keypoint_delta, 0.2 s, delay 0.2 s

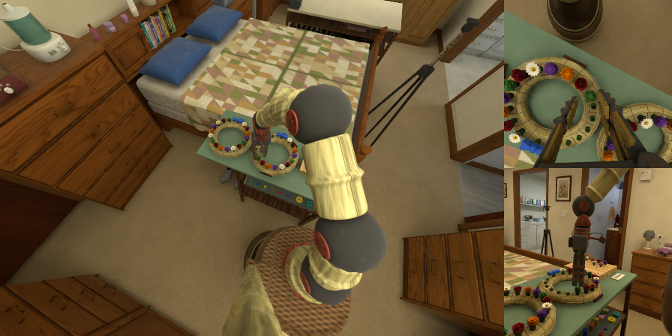R 45 816 495, 0 100 0, -100 0 -9, 42. Base. Camera 1717, 0 89 45, 100 0 0

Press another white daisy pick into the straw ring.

R568493499500500497500500501 B500500500
